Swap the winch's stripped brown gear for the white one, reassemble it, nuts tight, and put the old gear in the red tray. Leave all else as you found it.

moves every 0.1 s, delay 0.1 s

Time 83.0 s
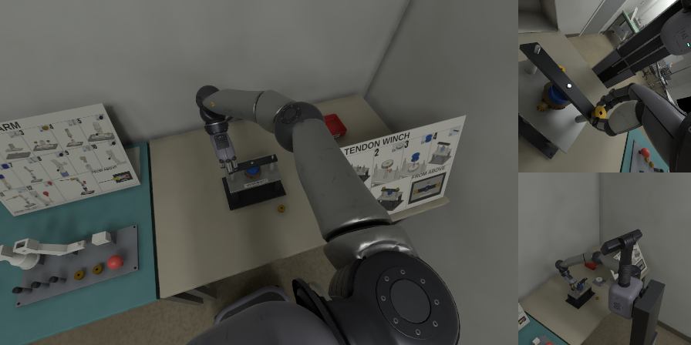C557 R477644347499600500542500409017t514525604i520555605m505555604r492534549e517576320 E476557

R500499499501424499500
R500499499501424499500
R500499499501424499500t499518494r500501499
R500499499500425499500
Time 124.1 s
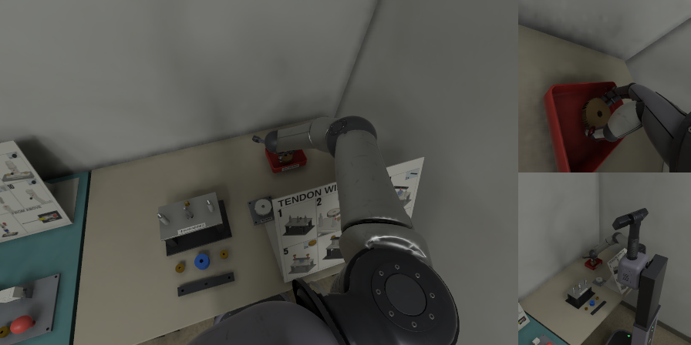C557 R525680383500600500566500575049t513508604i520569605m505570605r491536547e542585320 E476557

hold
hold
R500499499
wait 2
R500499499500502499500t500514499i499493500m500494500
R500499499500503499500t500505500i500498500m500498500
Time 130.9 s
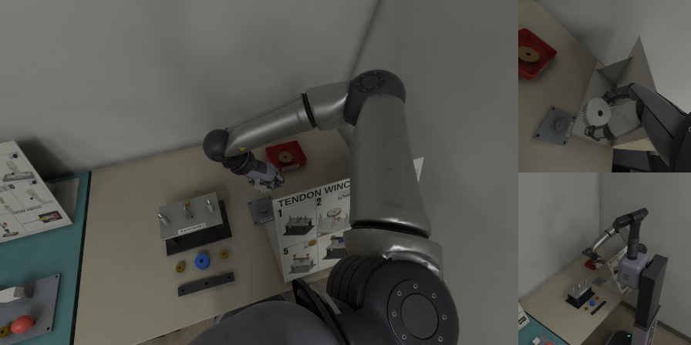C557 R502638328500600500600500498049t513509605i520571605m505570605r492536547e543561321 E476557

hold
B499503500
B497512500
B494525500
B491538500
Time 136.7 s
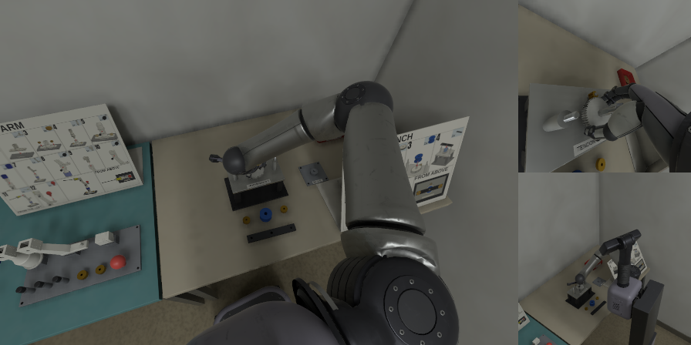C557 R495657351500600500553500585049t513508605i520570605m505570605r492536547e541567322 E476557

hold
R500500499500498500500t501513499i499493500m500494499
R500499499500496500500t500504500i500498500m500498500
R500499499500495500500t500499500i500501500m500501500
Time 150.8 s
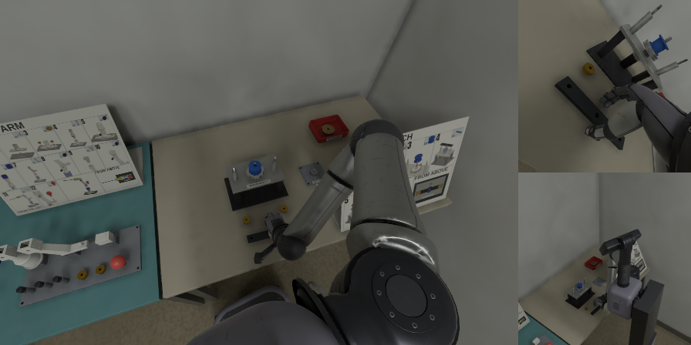C557 R509683308500600500474500597044t512510605i519567606m506566605r492534555e553584318 E476557

Rm500498500
Rt501508499i500495499m500496499r500500498
Rt501512498i500493499m500494499
Rt501512498i500493499m500493499r500500497
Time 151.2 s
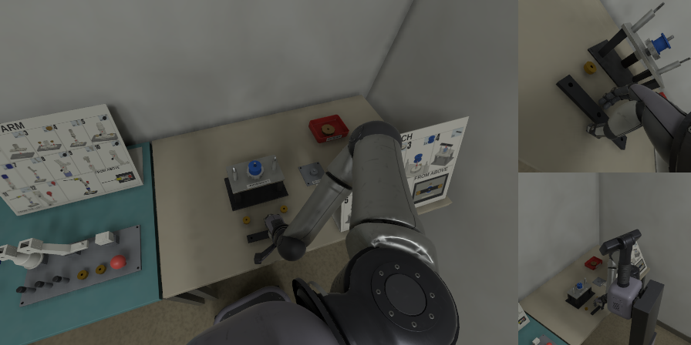C557 R509684308500600500474500597037t512514605i519564606m506564605r492534555e553585318 E476557

Rt500509498i500494499m500494499
Rt500506499i500495499m500495499r500500498
Rt499496501i500502501m500501501r500500503
Rt500500501i500500501m500500501r500500502
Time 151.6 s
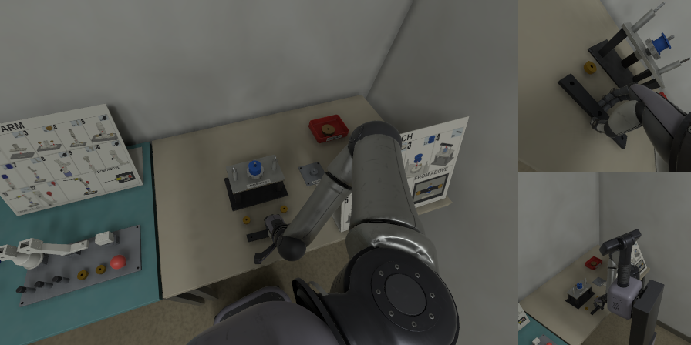C557 R509684308500600500474500597021t513524603i520558604m506558604r492534552e553585318 E476557

Rt500505499i500498500m500498500r500501500
Rt501510498i500494499m499495499r500500497
Rm499494499
R499497499i499495499m500494498r500500498
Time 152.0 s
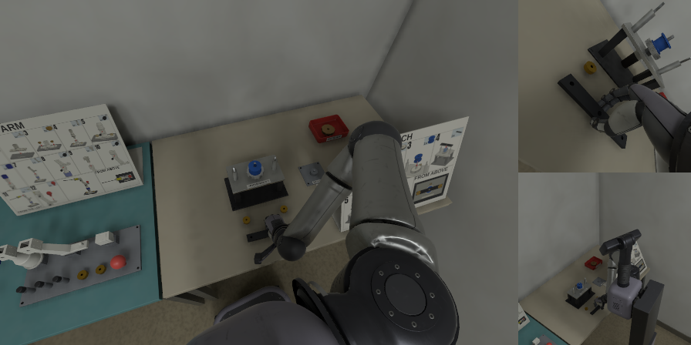C557 R509684308500600500474500597021t513524604i520557605m506557605r492534553e553585318 E476557

R499491499t500509498i499495499r500500498e505496499
R500486499r500500498e509491499
R500481500r500500498e511488498
R500483500
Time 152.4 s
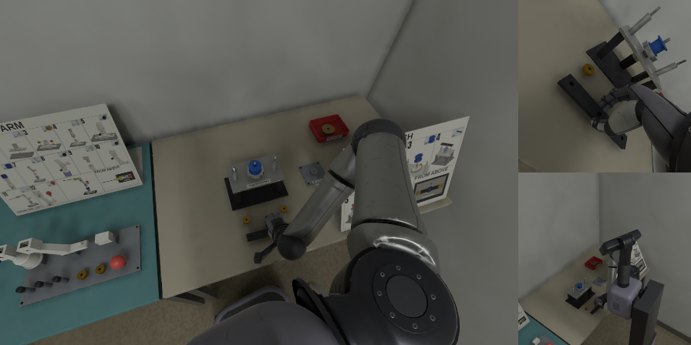C557 R509682308500600500474500597020t513524604i519556605m506556605r492534550e554583318 E476557

R499488499
Rm499495499r500501498
hold
hold
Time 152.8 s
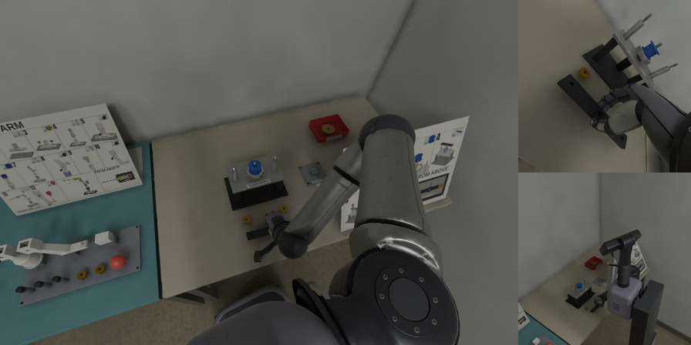C557 R509677308500600500474500597020t513524604i519556605m505556605r492534548e556580318 E476557

hold
R498492506r500501500
R496482512
R493468522
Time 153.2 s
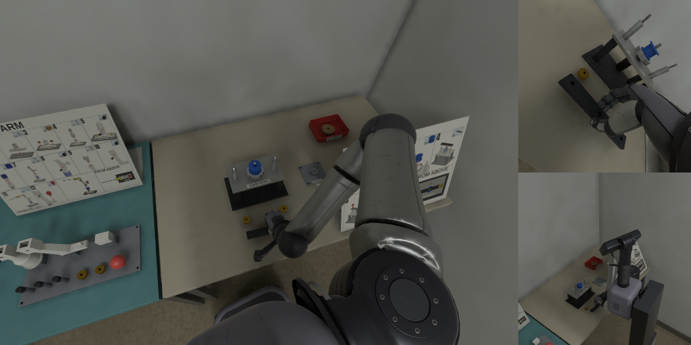C557 R508676308500600500474500597020t513524604i519556605m505556605r492535547e557580318 E476557

R490458529500499500500
R488450536500498500500
R487447539e516450488
R486446542500498500500e512452486
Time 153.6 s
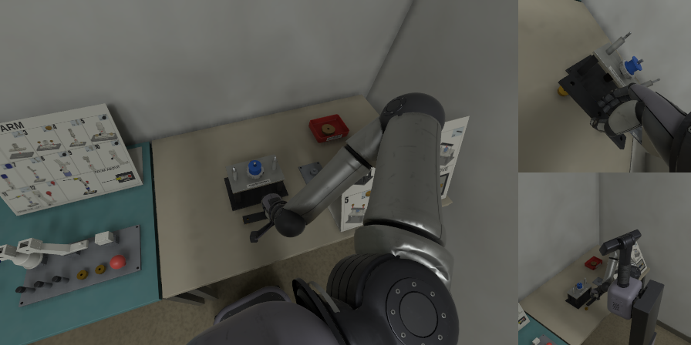C557 R506664318500600500473500596020t513524604i519556605m505556605r492536547e560568317 E476557

R485447544e507455486
R484449547500498500500e501458487
R483452549e495461489
R483462552500498499500e486468494
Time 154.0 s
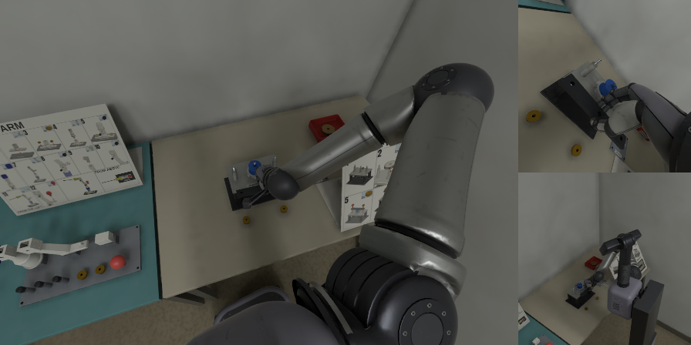C557 R501647333500600499471501596020t513524604i519556605m505556605r492536547e563553312 E476557

R483473552
R485488544
R489498532500499500500
R493503518
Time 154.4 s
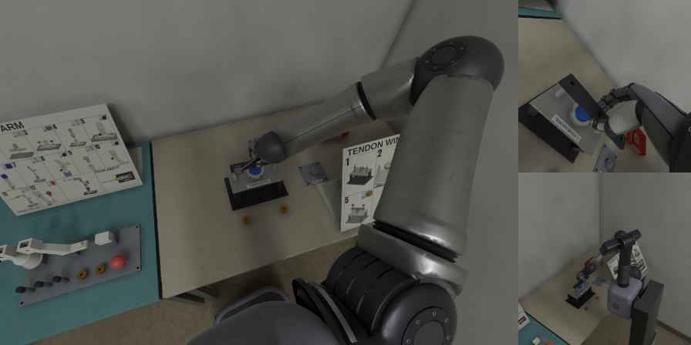C557 R496639348501600499470501595020t513524604i519556605m505556605r492536547e558544311 E476557

hold
hold
hold
hold
hold
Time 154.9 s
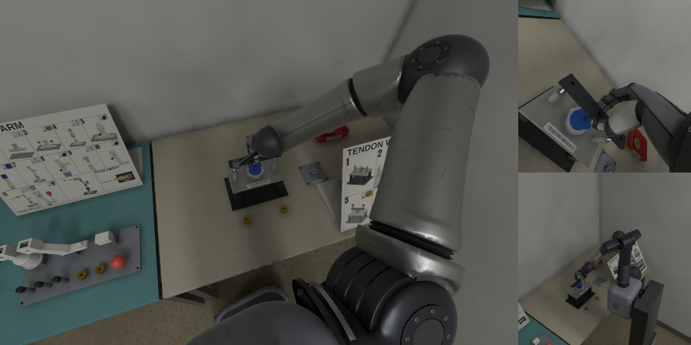C557 R495640352501600499469501595020t513524604i519556605m505556605r492536547e555544313 E476557

hold
R500499498
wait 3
R499503499501500499500
R499506499502499499500
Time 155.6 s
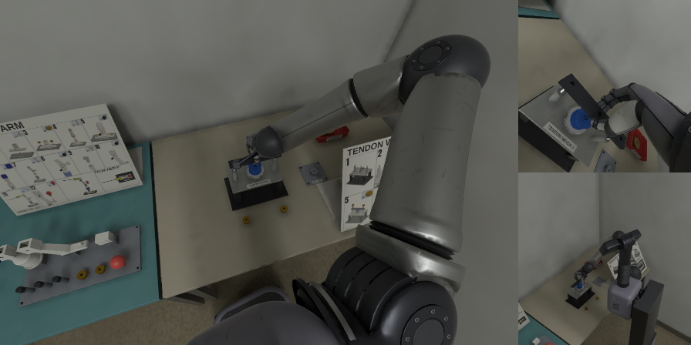C557 R495640351501600499469501595020t513524604i519556605m505556605r492536547e555545313 E476557

R499509498
R499509499501499499500
R499507499
hold
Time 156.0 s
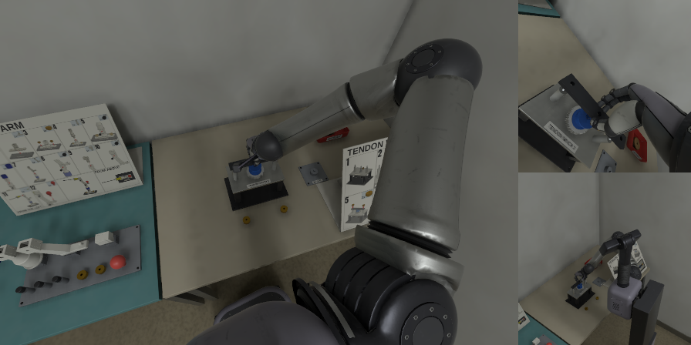C557 R495642351501600501469500595020t513524604i519556605m505556605r492536547e554546314 E476557

hold
hold
hold
R500503499
R500507499
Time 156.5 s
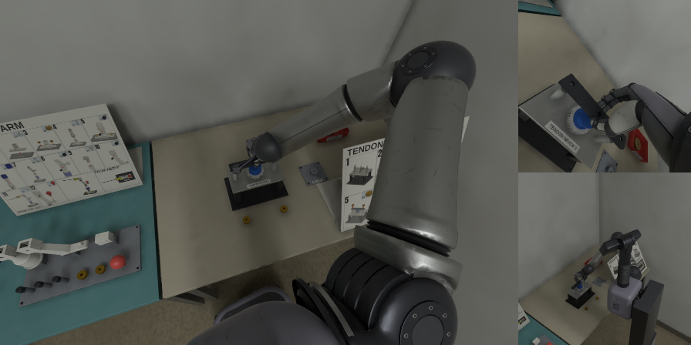C557 R495644351502600501468500595020t513524604i519556605m505556605r492536547e554547314 E476557

R499510499
R499510499
R499507499
hold
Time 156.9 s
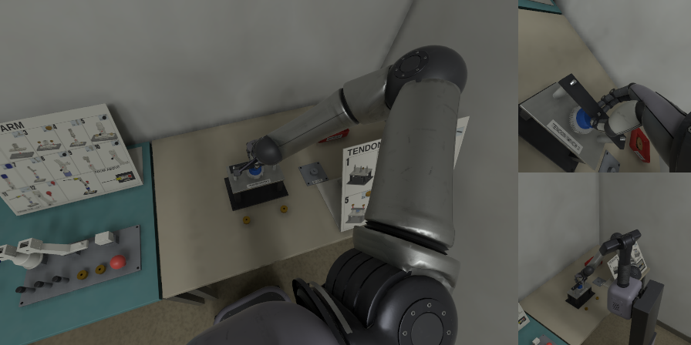C557 R495647351502600500468500595020t513524604i519556605m505556605r492536547e553549315 E476557

hold
hold
R500500499500502500500t500507498i500497499m500496498
R500500499500503500500t500502500i500499500m500499500
R500500499500505500500t500499500i500501500m500501500
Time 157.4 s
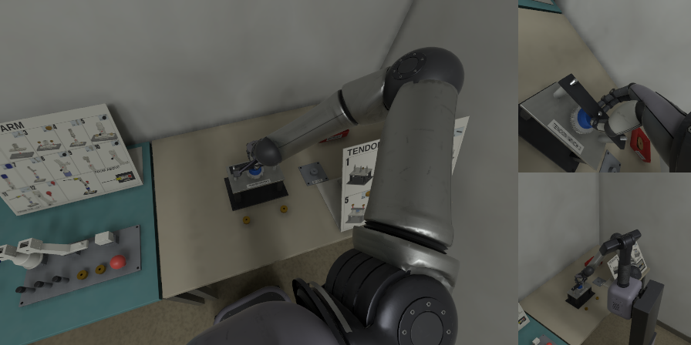C557 R495648351502600501469500595020t513524604i520556605m505556605r492536547e553550315 E476557

R500498499t500498500i500502500m500502500
R500490499500501501500t500497500i500504500m500503500
R500481497499496502500t500496500i500505500m500504500e512490492
R500475484t500493500i500505500m500506500r500499504e518486488
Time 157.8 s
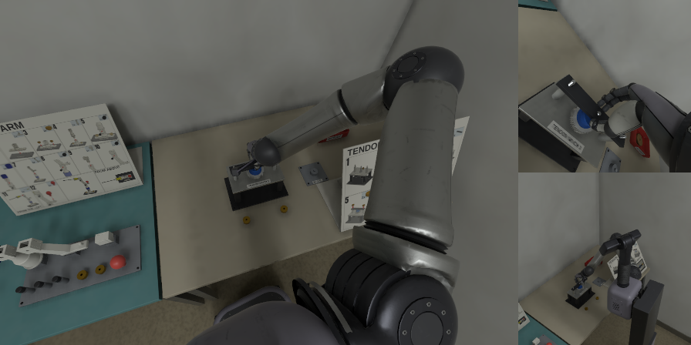C557 R495646351501600501472500596025t513521604i520559605m505559605r492536547e553549315 E476557

R500477468i500504500r500498505
R498493452500500500500r500498506
R496511444500501500500r500499504
R493529442500502500500r500500503
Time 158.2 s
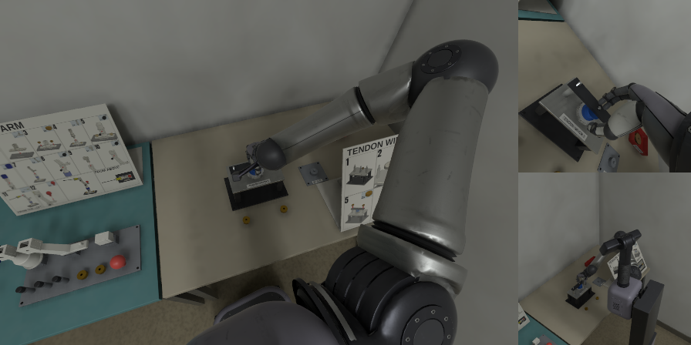C557 R495641342500600500469500595036t512515604i520564605m505564605r492534553e558546312 E476557

R490539444500502500500
R488548450500502500500e469543523
R487553458500502501500r500500501e464551521
R486556470500502501500e463553517
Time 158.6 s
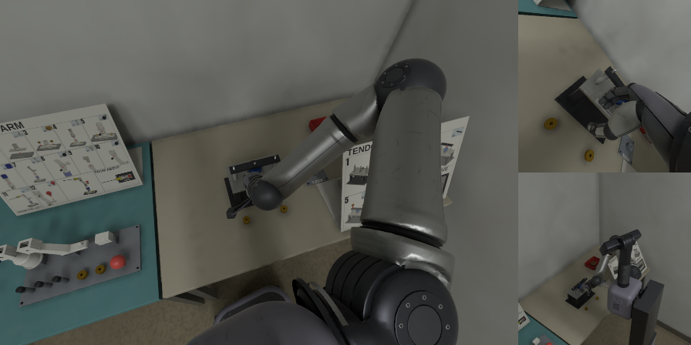C557 R493654324500600500472500596037t512515604i520564605m505564605r492534555e552554317 E476557

R487556481
R489548490500501500500
R491536494
R494521497
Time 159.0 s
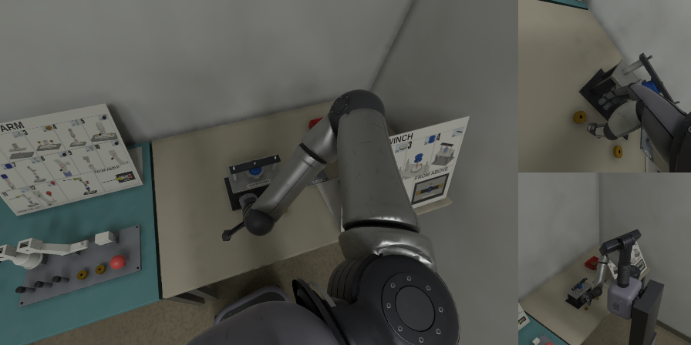C557 R489671318500600500473500596037t512515604i520564605m505564605r492534556e540571322 E476557

R497510498
hold
hold
hold
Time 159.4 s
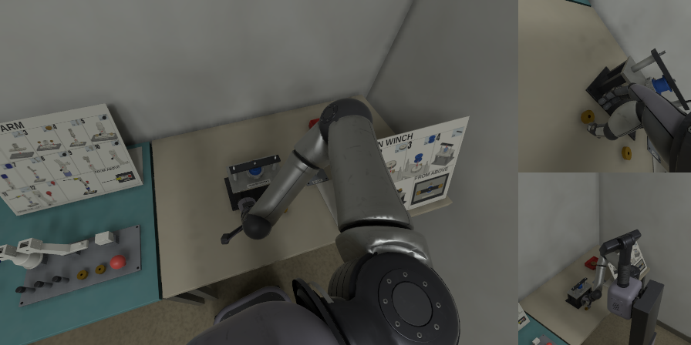C557 R488675318500600500473500596037t512515604i520564605m505564605r492534556e537575322 E476557

R499505500
R499511500
R500517501
R500519500e498516499
R500518500
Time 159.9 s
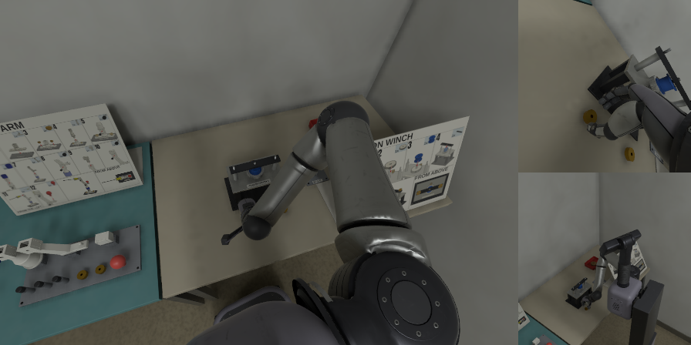C557 R488678318500600500473500596037t512515604i520564605m505564605r492534556e536577322 E476557

R499515499
R499509499
hold
hold
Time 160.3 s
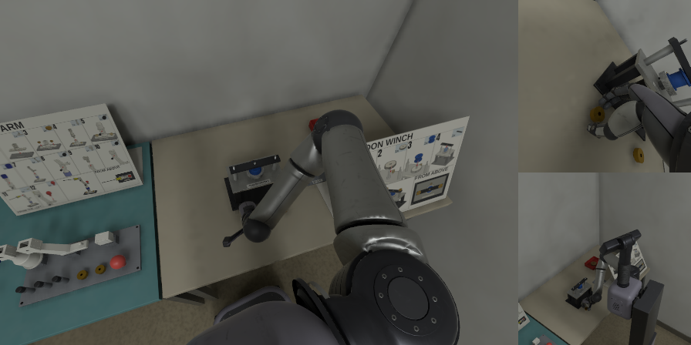C557 R488683318500600500473500596037t512515604i520564605m505564605r492534556e535582322 E476557

hold
Rt500504500i500496500m500496500
Rt500512500i500488500m500488500
Rm500488500
Rt500502500i500499500m500499500
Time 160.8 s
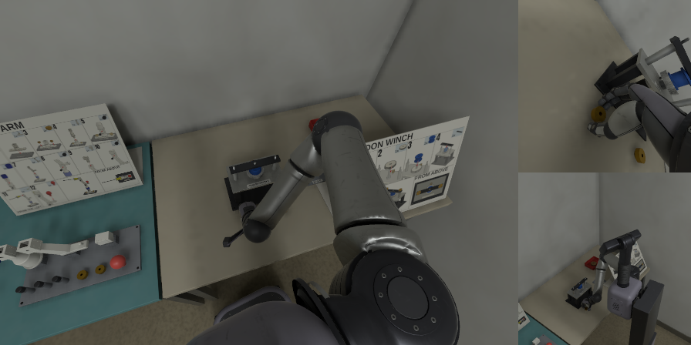C557 R488683318500600500473500596029t512518604i520560605m505560605r492534556e535582322 E476557

Rt501507498i500498499m500498498r500500498
Rt501514496i499495498m500495497
Rt502516495i499493498m500492497r500500497
R500494500t501514496i499492498m500492497
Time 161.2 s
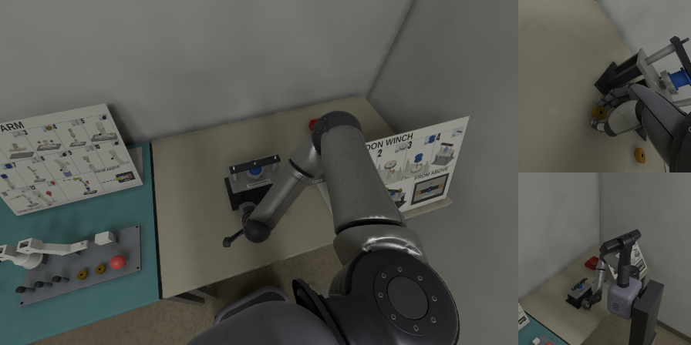C557 R488683318500600500473500596019t513524604i520556605m505556605r492534554e535582322 E476557

R500488500m500491497r500500498
R500483500r500500498
R499481499t501514496r500500498
R499485499r500500498
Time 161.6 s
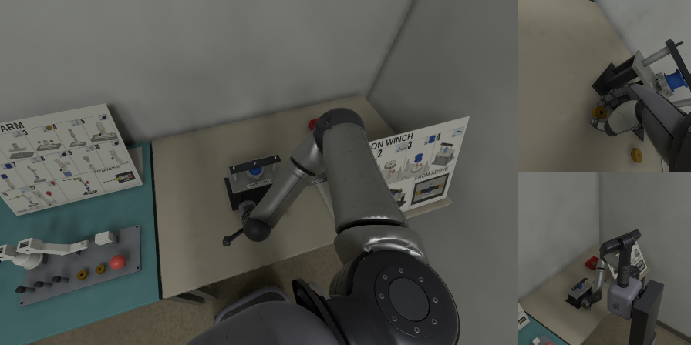C557 R488681318500600500473500596018t513525604i520555605m506556605r492534552e536580322 E476557

hold
Rr500500498
hold
hold
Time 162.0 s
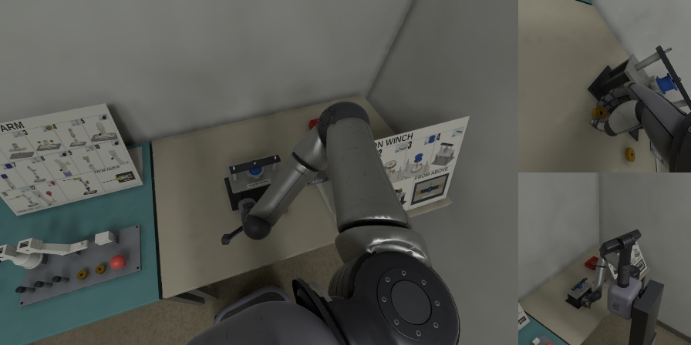C557 R488677318500600500473500596018t513525604i520555605m506555605r492534550e537577322 E476557

R500491499r500501499
R500481499
R500465499500499500500
R499453499500498500500e517466497
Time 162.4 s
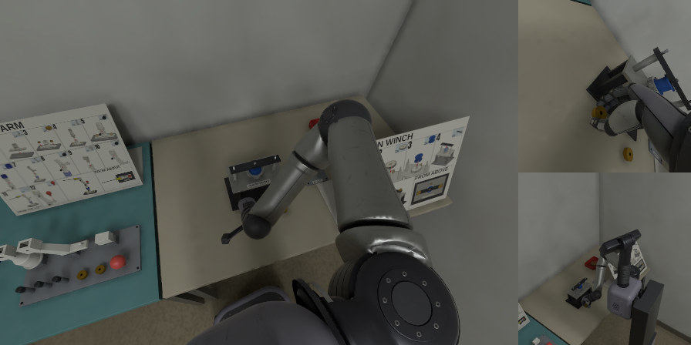C557 R488675318500600500473500596018t513525604i520555605m506555605r492535548e537575322 E476557

R498444505500498500500m499493497r500501499
R495441512500497500500
R492443523500497500500
R488447532500497500500
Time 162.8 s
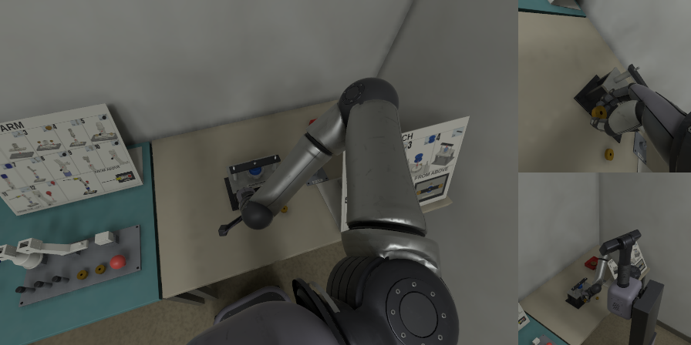C557 R488659320500600500471500596018t513525604i520555605m505555605r492536547e543562321 E476557

R486452540500497500500e513461486
R484457544e508469488
R484467547500498500500e501478492
R484479547500498500500e494488497
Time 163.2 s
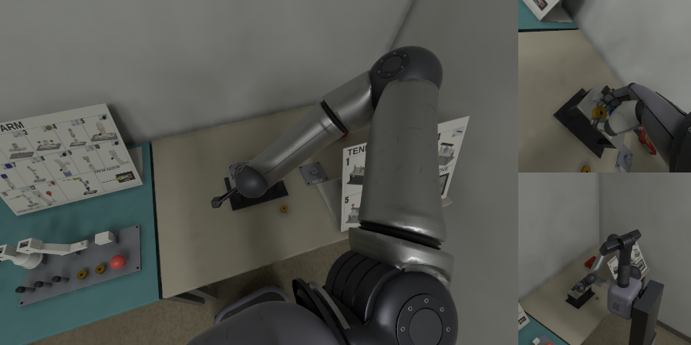C557 R484643332500600500468500595018t513525604i520555605m505555605r492536547e548549317 E476557

R487494538
R491503526
R495506514
hold
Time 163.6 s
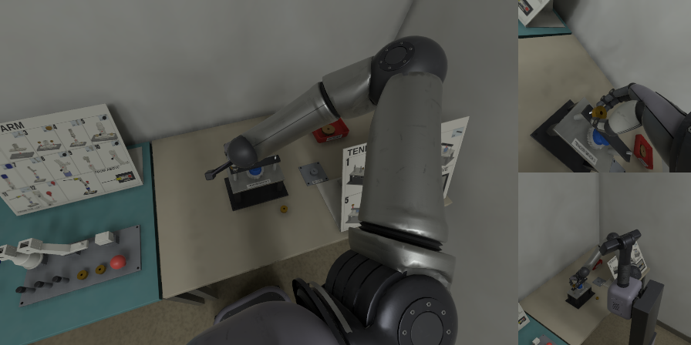C557 R480639345500600499467501594018t513525604i520555605m505555605r492536547e546547316 E476557

hold
hold
hold
R499502499
R499505498
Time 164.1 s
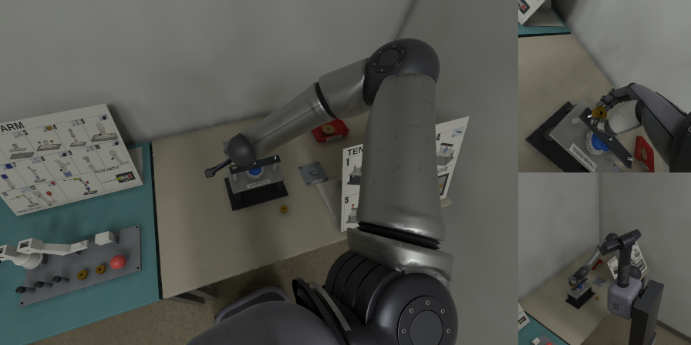C557 R479640346500600500467500594018t513525604i520555605m505555605r492536547e545548317 E476557

R499507499
R499507499t500514495m500493498
R499505499
hold
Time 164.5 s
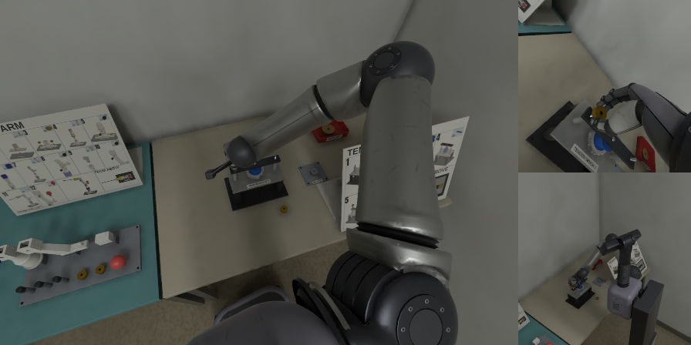C557 R479642346500600500466500594018t513525604i520555605m505555605r492536547e544549317 E476557

hold
hold
R500500499500501500500t501516495i499492498m500491497
R500502500500503500500t501517494m500490496
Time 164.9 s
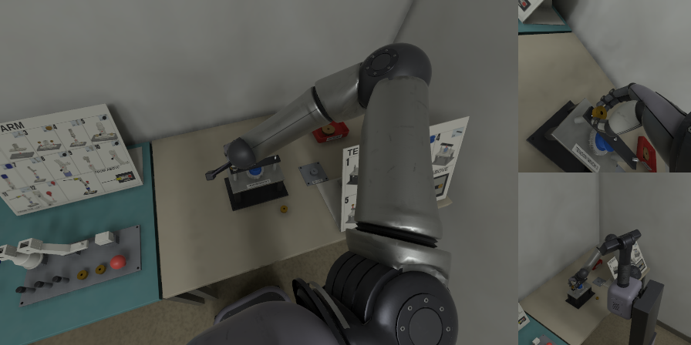C557 R479643346500600500467500594018t512525603i520555605m505556605r492536547e544549318 E476557

R500503500500506500500t501519494i499490497m500489496
R500503500500509500500
R500502499500515500500i498491497
R500501499500522500500
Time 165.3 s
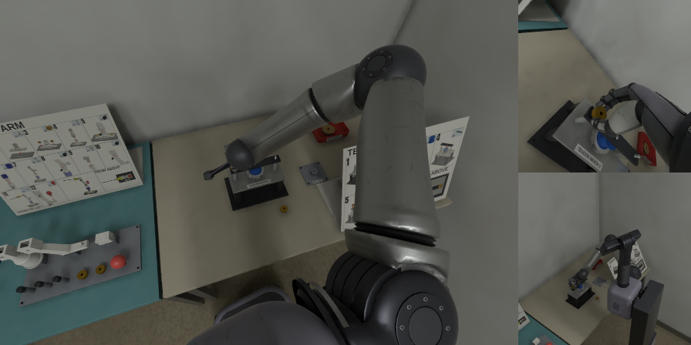C557 R479644346500600500473500596017t512524604i521553605m505555605r492536547e543550318 E476557

R500501500500538500500
R500501500500554499500
R500501500500566499500e457516505
R500501500500571499500t502521493
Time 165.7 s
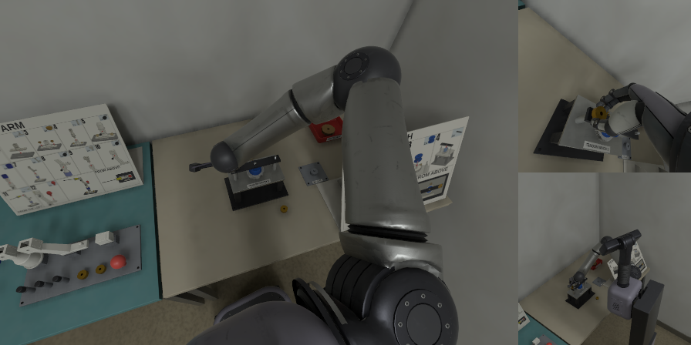C557 R479644347499600500516500599017t512524604i520553605m505555605r492536547e536551319 E476557

R500501499500573500500
R501501499500573500500
R501501499500574499500
R500501499500574499500
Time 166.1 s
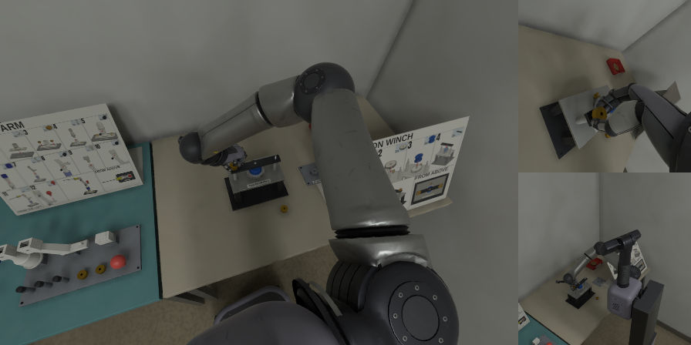C557 R479644347499600500582501558017t511524604i520553604m505555605r492536547e523558320 E476557

R500501498499574499500
R500501498500573500500t504521492i499493498
R500501498500573500500
R500501498500573500500
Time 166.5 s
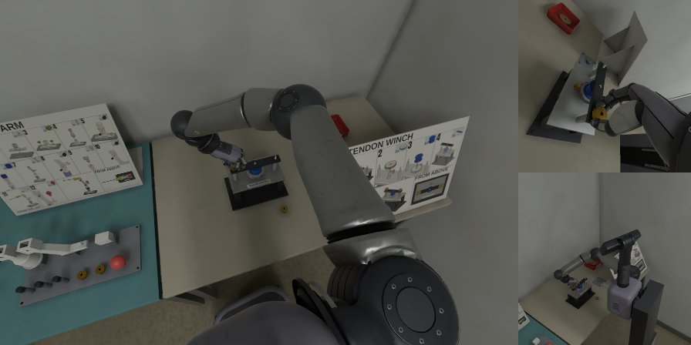C557 R479644347500600500598500480017t511524604i520553605m505555605r492536547e515566320 E476557

R500501499500574500500
R500501499500574500500
R500501499500574501500
R500501499500574501500
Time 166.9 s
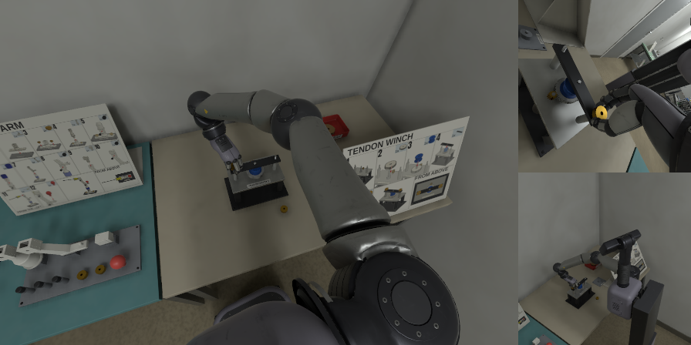C557 R479644347500600501562500421017t512525604i520553605m505555605r492536547e515574320 E476557

R500501499500574501500
R500501499499574500500
R500501499499574500500
R499501499499574501500
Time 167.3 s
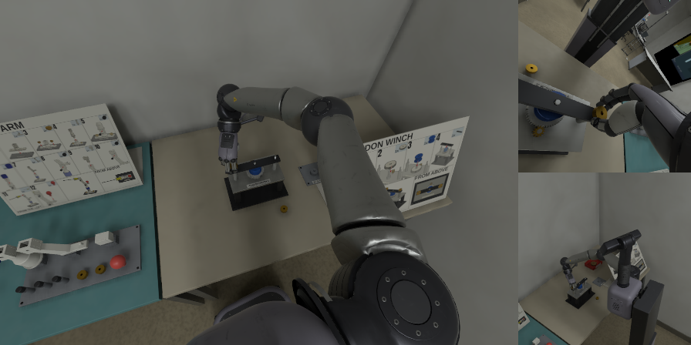C557 R479644347501600501476501403017t512525604i520553605m505555605r492536547e529574322 E476557

R499501499500574501500
R499500499500571501500
R499500499499552501500
R499500499499530502500t503519493
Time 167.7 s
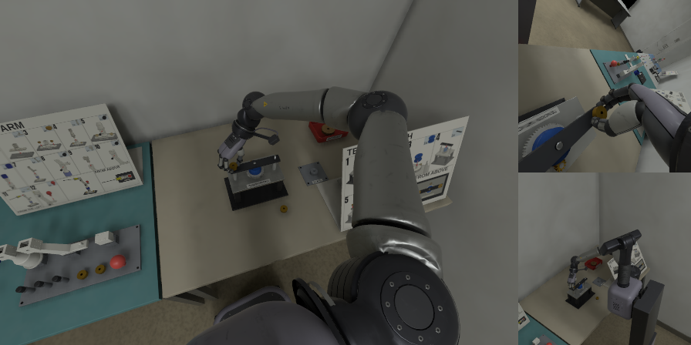C557 R479644347501600501414501449017t512525604i520554605m505555605r492536547e548570321 E476557

hold
hold
hold
hold
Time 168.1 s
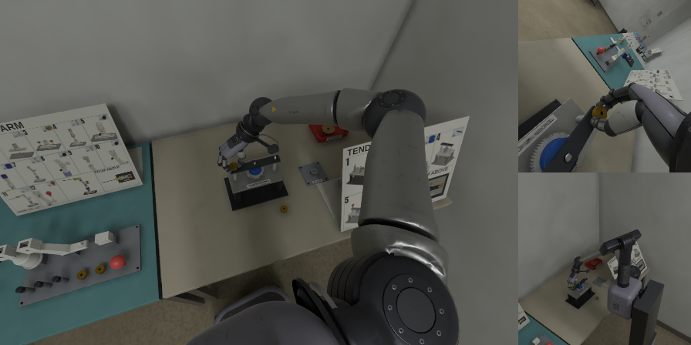C557 R479644346500600499406499465017t513525604i520554605m505555605r492536547e554568319 E476557

R499499500502497500500t501510497i499496499m500495498
R499498499504490500500t500499500i500499500m500499500
R499498500504471499500t500498500i500501500m500501500
R499498500503451498500t500498500i500503500m500503500
R499499500501436498500t499497500i500504500m500504500
